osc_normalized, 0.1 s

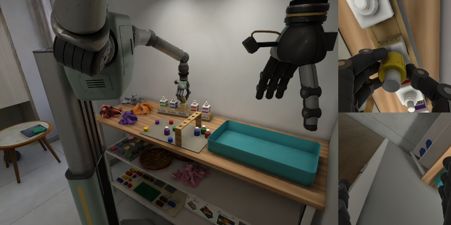R 516 -383 512, 0 0 -100, 0 100 0, 126, tips 0 -75 145, 23 74 147, 0 74 147, -23 74 147. L 377 680 136, 0 -1 -100, 80 61 -1, 31, tips 0 22 145, 23 -18 146, 0 -26 147, -23 -18 146. Base. Camera 289 -753 670, -2 91 -41, 100 0 -5

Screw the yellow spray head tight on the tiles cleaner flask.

[0.002, 0.000, -0.001, 0.000, 0.000, 0.000, -1.00, 0.000, 0.000, 0.000, 0.000, 0.000, 0.000, 0.000, 0.000, 0.000, 0.000, 0.000, 0.000, 0.003, -0.003, -0.001, 0.003, -0.009, -0.333, 0.75, 0.000, 0.000, 0.000, 0.000, 0.000, 0.000, 0.000, 0.000, 0.000, 0.000, 0.000, 0.000, 0.000, 0.000, 0.000]
